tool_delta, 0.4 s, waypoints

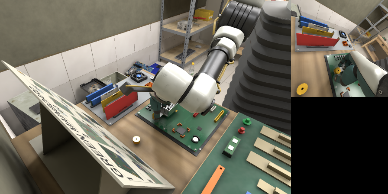R 39 410 423, 1 100 0, -6 0 100, 17, tips 15 24 124, 15 70 125, 6 43 72, -10 41 63, -21 39 57. Base. Camera 441, 1 62 78, 100 -1 0

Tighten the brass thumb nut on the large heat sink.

R499500487500500427499t500500500i500499500m500500502r500500502l500500501 B500500500
